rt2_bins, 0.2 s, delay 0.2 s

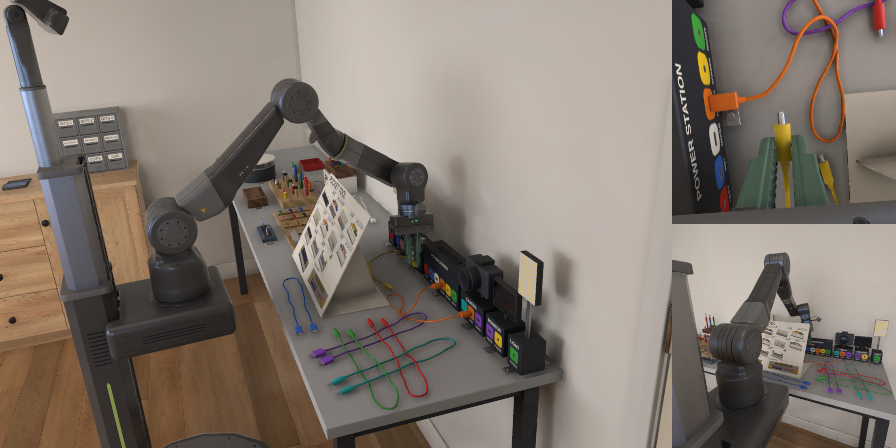R 668 -97 911, -9 -22 -97, -99 9 7, 11. Base. Camera 25 -1458 1619, 28 89 -37, 94 -33 -7

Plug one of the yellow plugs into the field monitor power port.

0 127 90 128 127 126 172 255 128 128 128
